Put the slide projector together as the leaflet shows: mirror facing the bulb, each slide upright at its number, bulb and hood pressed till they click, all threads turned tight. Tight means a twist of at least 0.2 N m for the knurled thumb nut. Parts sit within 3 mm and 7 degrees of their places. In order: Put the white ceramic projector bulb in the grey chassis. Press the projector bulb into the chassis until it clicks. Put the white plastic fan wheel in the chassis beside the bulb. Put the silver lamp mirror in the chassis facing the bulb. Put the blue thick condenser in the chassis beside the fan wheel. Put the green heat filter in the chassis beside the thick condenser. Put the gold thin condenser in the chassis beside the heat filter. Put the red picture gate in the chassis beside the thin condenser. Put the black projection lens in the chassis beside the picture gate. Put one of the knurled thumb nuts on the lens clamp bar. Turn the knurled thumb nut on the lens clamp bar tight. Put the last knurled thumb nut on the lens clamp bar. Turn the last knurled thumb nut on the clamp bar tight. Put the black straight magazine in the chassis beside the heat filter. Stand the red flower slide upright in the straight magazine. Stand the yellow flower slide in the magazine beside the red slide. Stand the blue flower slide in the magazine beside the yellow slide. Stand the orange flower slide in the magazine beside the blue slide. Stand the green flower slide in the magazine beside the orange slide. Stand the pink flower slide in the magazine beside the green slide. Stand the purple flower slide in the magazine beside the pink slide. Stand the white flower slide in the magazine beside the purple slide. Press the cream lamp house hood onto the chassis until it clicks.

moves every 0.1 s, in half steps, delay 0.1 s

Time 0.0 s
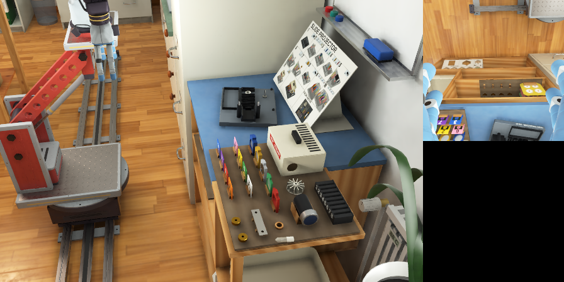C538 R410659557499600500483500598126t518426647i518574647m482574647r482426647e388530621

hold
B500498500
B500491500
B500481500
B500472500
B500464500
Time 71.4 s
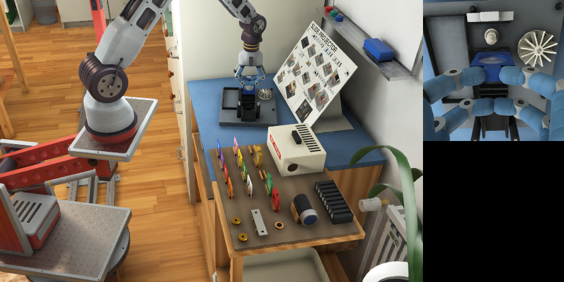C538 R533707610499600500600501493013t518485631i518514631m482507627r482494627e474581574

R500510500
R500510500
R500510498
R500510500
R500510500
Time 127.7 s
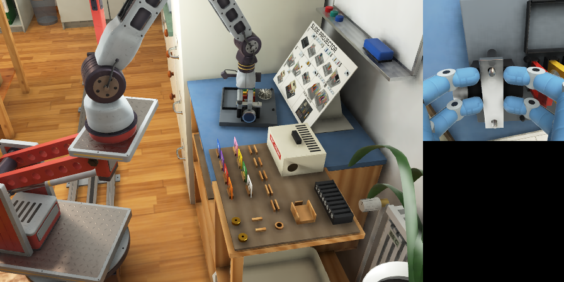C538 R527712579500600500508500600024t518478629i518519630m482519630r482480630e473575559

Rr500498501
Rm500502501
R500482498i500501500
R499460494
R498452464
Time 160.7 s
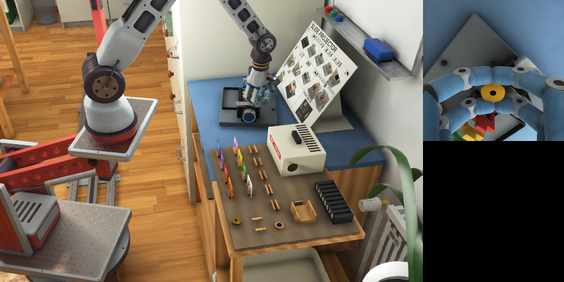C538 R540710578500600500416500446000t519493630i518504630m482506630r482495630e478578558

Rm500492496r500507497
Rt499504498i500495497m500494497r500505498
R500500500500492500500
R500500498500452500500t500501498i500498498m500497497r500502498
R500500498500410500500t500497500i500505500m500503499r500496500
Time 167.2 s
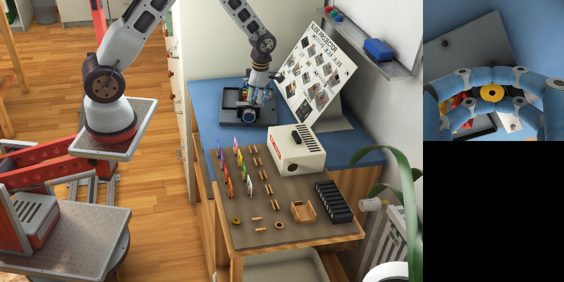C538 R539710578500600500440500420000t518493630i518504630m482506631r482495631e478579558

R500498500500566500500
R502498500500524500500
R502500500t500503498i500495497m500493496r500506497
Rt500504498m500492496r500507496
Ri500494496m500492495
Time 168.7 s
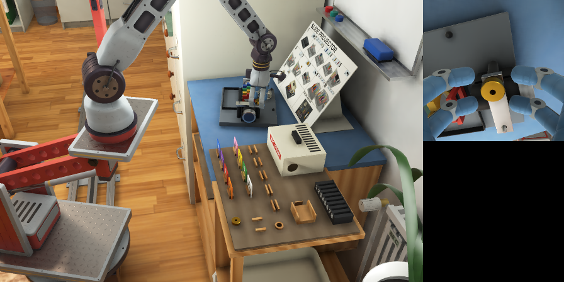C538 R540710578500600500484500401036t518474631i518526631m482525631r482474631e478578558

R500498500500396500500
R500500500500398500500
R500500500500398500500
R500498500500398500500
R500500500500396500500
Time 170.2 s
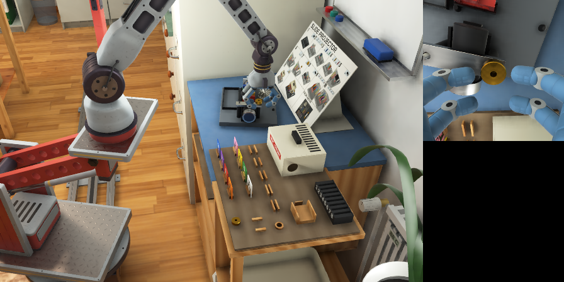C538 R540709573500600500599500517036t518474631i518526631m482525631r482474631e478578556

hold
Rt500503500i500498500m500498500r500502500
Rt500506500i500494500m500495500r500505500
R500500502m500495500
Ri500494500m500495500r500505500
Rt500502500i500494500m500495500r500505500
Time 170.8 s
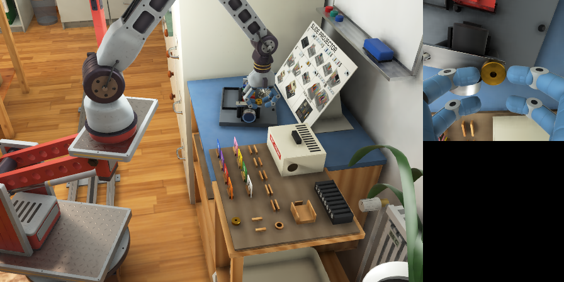C538 R540709574500600500599500517025t518480631i518520631m482520631r482479631e478578556

Ri500494500m500495500r500505500
Rt500498500i500500499m500495500r500505500
Rm500495500r500505500
Rm500495500r500505500
Rm500495500r500505500
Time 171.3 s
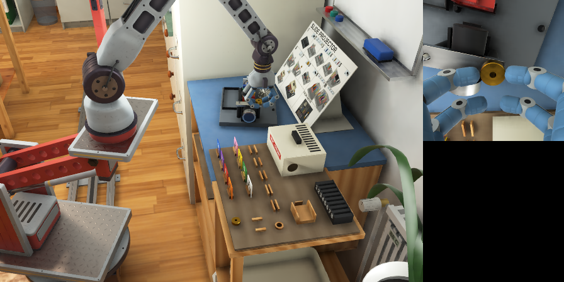C538 R540709574500600500599500517026t518478631i518520631m482514631r482486631e478578556

Rm500495500r500505500
Rm500495500r500505500
R500500500500502500500m500495500r500505500
R498500500500514500500m500495500r500505500
R496500501500526500500t500507497i500493497m500494496r500505496
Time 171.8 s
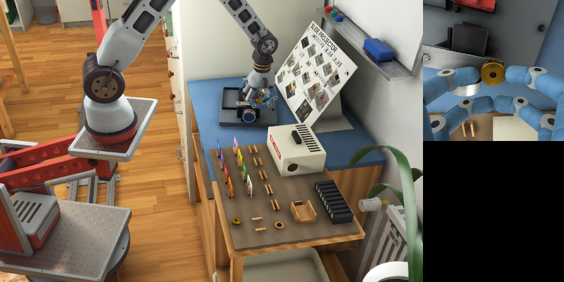C538 R540709574500600500599500515026t518478631i518520631m482507631r482492631e478578556

R494500499500532500500t500515493i500481490m500484487r500516488
R494500499500534502500t500521487i500472481m500475477r500524478
R494500501500534502500t500520487i500471479m500474477r500525478
R494500501500534500500t501521487i500469479m500473478r500526479
R494500499500534500500
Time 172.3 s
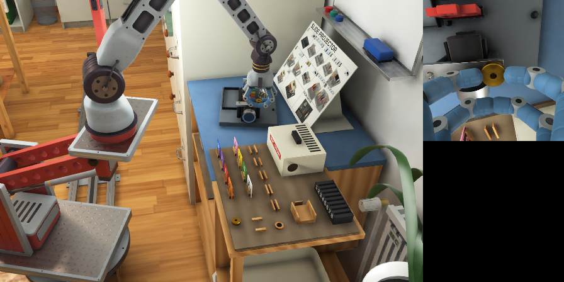C538 R539709574500600500599500485021t517482630i518518630m482505629r482494628e477577556

R494500501500534500500
R496500503500534500500i500469478m500474477r500527478
R496500503500530500500
R498500502500520500500
hold
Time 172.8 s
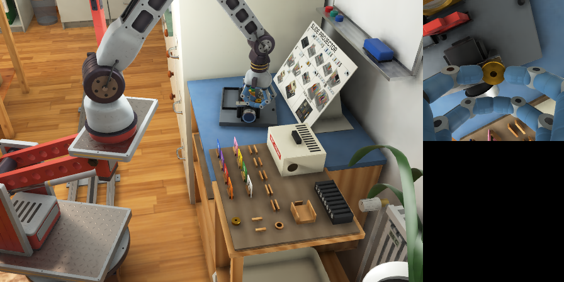C538 R537709574500600500590500457020t520482631i518519630m482504629r482494629e476577556

hold
R498500502500516500500
R497500505500532500500
R497500505500538500500
R497500505500538500500
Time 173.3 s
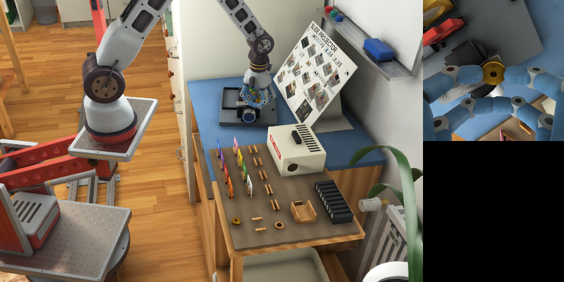C538 R537709574500600500582500443020t520482631i518519630m482504629r482494629e476577556

R497500505500540500500
R495500505500540500500
R495500505500540500500
R497500505500536500500
R496500503500524500500
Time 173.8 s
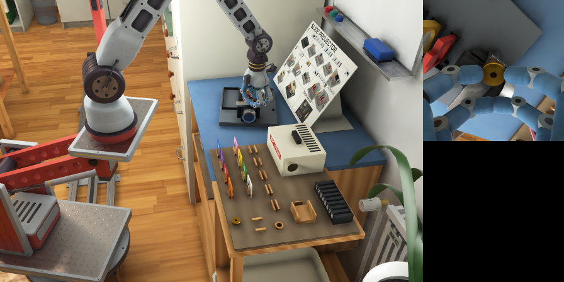C538 R536709576500600500557500418020t520483630i518518630m482504629r482494629e475576557

Rt498521486i501469478
Ri502469478
Ri502469478
R498502498500502500500i502469478
R496502501500514500500i502469478
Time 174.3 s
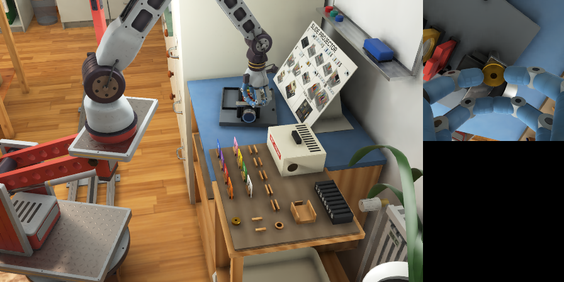C538 R536709576500600500551500414020t517483631i518518630m482504629r482494629e475576557

R494502503500528502500i502469478
R494502503500536502500i501469478
R494502503500540500500i501469478
R495502505500540500500i501469478
R495502505500540502500
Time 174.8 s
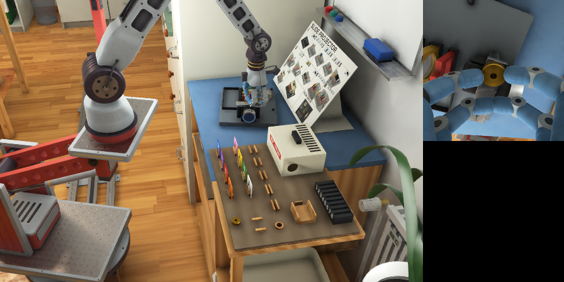C538 R535709577501600500525500403020t516483631i518518631m482504629r482494629e475576558

R495502505500540502500
R497502505500538502500
R496502503500524500500
R498502502500510500500
hold
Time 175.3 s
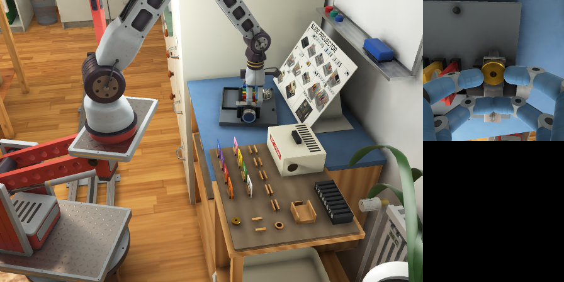C538 R535709578501600500497500400020t516483631i518518631m482504629r482494629e475576558

hold
R500502502500512500500
R500502502500522500500
R501502504500526500500
R501502504500524502500
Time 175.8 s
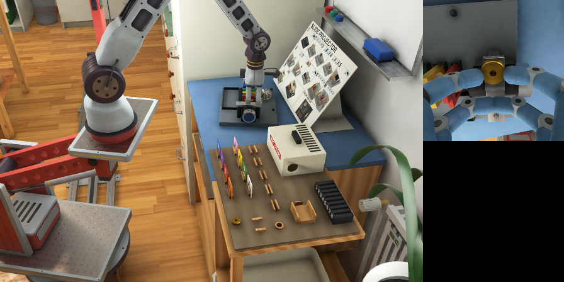C538 R535709579501600500486501401020t516483631i518518630m482504629r482494629e474576558

hold
R502504502498506500500
hold
R504504499500502500500
hold
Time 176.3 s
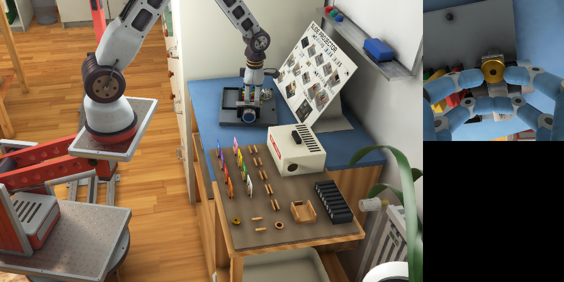C538 R535709579500600500480500402019t516483631i518518631m482504629r482494629e475576559

hold
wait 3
Rt503521484i499470479
Ri499470479
R500500500500500500500i499469478
Ri498469478
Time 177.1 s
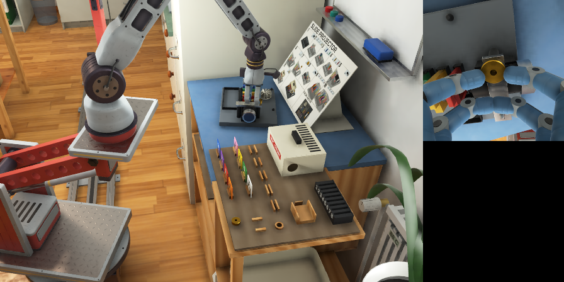C538 R535709579501600500479500402018t516484631i518518631m482504629r482494629e474576559

Ri498469478
Rt503519484i498469478
Rt503519485i498471480m500476479r500525480
Rt502509495i499485493m500487492r500513493
Rt499501500i500499500m500500501r500500501
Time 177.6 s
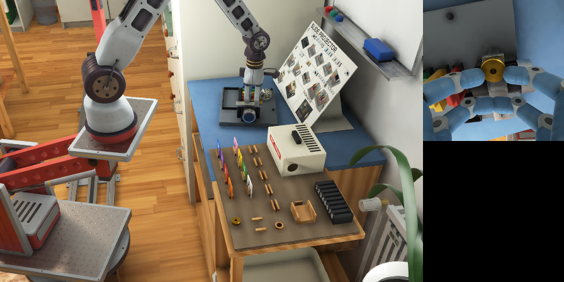C538 R534709579501600500480500402018t517484631i518518631m482504630r482494629e474576559

Ri500501500m500501500r500499500
Rt499501501m500502499r500498499
Rt499501502i500501500
Rt499498503i500502500m500502500r500498500
Rt499497502m500501500
Rt500497501r500499500
hold
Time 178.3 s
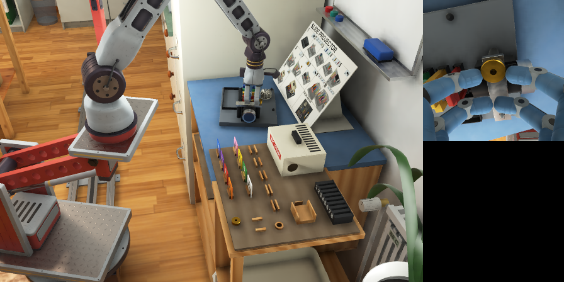C538 R535709579501600500479500402025t515480635i518521631m482508630r482491630e474576559

hold
Rt501494501i500503499m500503500r500497500
Rt502490502i500504500m500506501r500493501
Rt502488501i500504500m500510501r500490501
Rt502492499m500511500r500489501
Rt501496498m500512500r500490501
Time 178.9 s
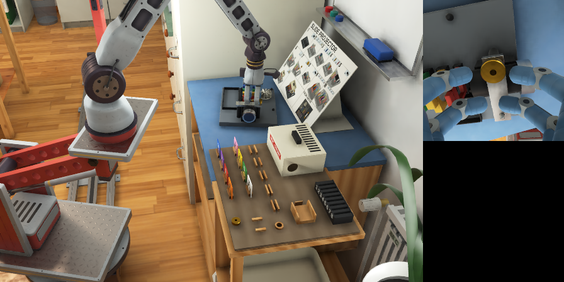C538 R535709579501600500479500402040t517469636i518524631m482515631r482483630e474576559

Rt501499497r500493500
Rt501501497
hold
Rt500502498
Rt500502499
Rt500503499
Rt500503500
Rt500503500
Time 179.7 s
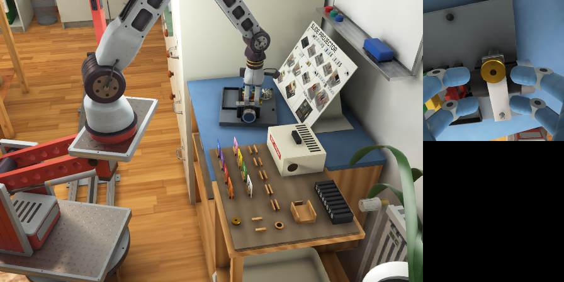C538 R535709579501600500479500402040t519470631i518525631m482525631r482475631e474576559

Rt500503500
R502486498t500503500
R501466496
R497458470
R490464435
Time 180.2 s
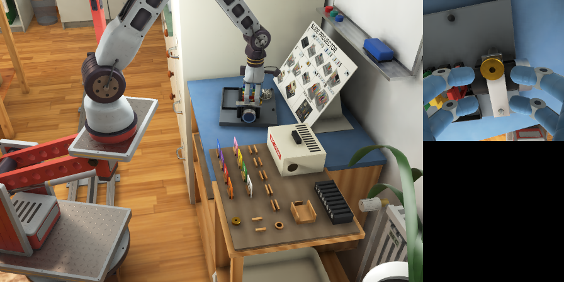C538 R535704578501600500480500402035t519474631i518525631m482525631r482475631e471573556

R485482401
R480500382
R479512374
R479512374
R481512373
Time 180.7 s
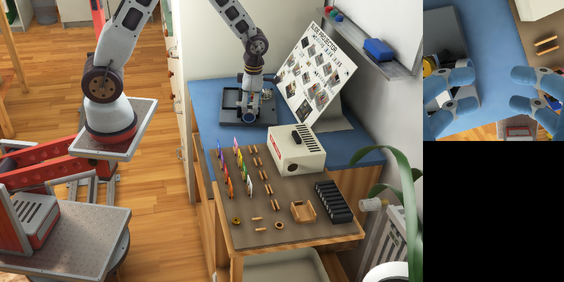C538 R530702550500600501480501402035t519474631i518525631m482525631r482475631e467568541

R481512373498498500500
R479512374
R479512374
R478514372
R481514373
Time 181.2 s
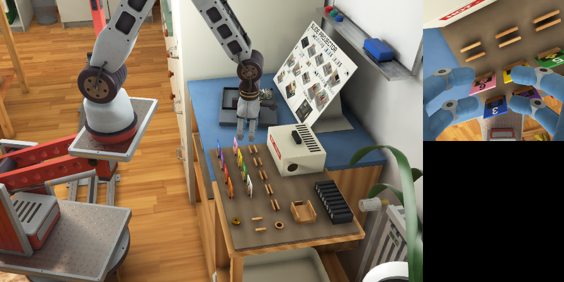C538 R525705519500600501480501402035t519474631i518525631m482525631r482475631e467568528

R481512373
R481512373498498500500
R479512374
R481512373
R479512374
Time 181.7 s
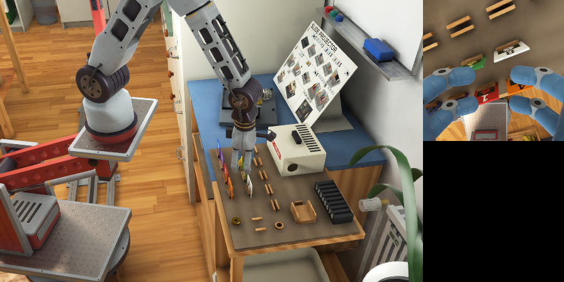C538 R518709481500600501481501402035t519474631i518525631m482525631r482475631e466573506

R479514374
R480518384498498500500
R485528399
R489536431
R495540464
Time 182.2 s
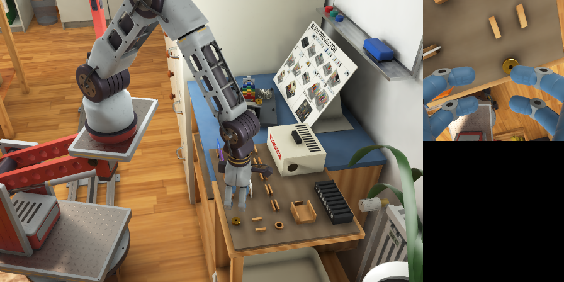C538 R513714451500600501482501402035t519474631i518525631m482525631r482475631e466581489

R498528490
R500512498
hold
hold
R500508502i500499500m500499500r500501500
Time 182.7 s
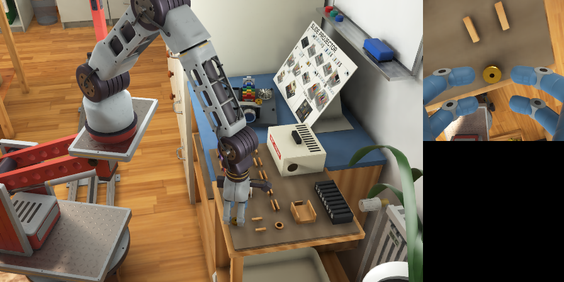C538 R513719448500600501482501402035t519474631i518525631m482525631r482475631e468583487

R500518502t500504500i500495500m500496500r500504500
R500522502t500505500m500495500r500505500
R500522502i500495500m500495500r500505500
R500524502498500498500t500503500i500495500m500495500r500505500
R500524500t500503500r500504500
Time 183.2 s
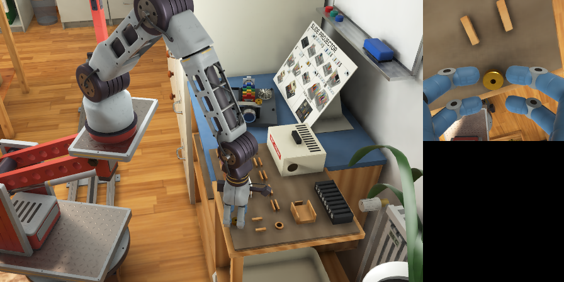C538 R513725449500600500482500402024t519479631i518519631m482519631r482480631e470586486

R498524500500500500500
R500524500t500499499i500498499m500498499
R500514500t500501498i500495498m500495498r500505498
R500504500t500502500i500500499m500499500r500501500
Rt500502499i500498499m500498499r500503499
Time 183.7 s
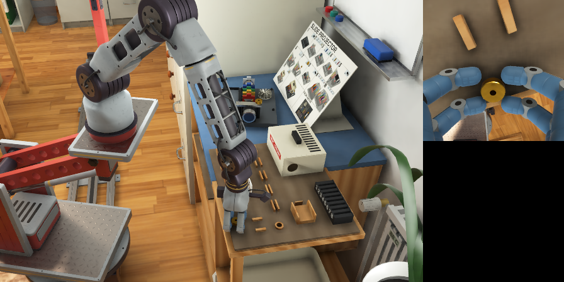C538 R513729449500600500482500402018t519481630i518515630m482515630r482485630e472589484

Rt500501501i500502501m500502501r500498501
Rt500501501i500499501m500499501r500501501
Rt500505501i500496501m500496501r500504501
hold
Rt500505500i500495500m500495500r500505500
Rt500504500i500495500m500495500r500505500
Rt500504500i500495500m500495500r500505500
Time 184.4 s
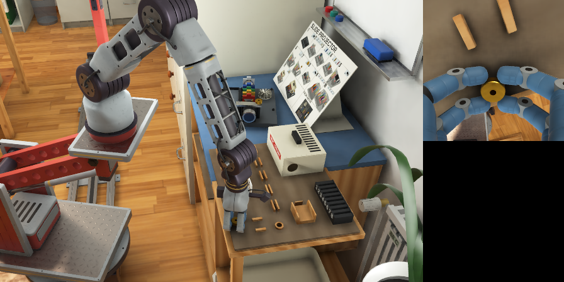C538 R513729449500600500482500402006t519488631i518511631m482510631r482490631e472589484

Rt500504500i500495500m500495500r500505500
Rt500504500i500495500m500496500r500504500
Rt500505500
Rt500502499i500496498m500496498r500504498
Rt500504496i500492495m500492495r500508495
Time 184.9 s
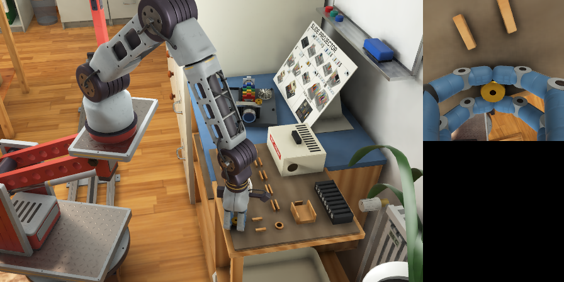C538 R513729449500600500482500402000t519493632i518506632m482507632r482493632e472589484

Rt500506495i500489493m500489493r500511493
hold
Rt500504498i500493496m500493496r500508496
hold
hold
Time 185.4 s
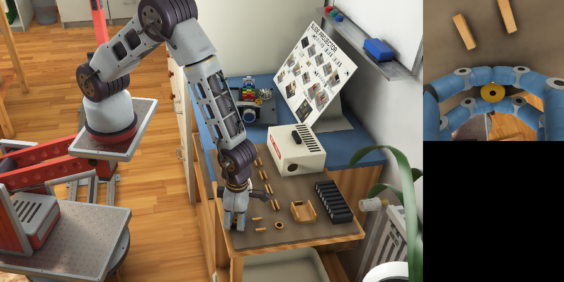C538 R513729449500600500482500402000t519493631i518505631m482505631r482494631e472589484

R500476500
R500452502
R501434508500494500500
R503430518500482500500
R503436544500452500500
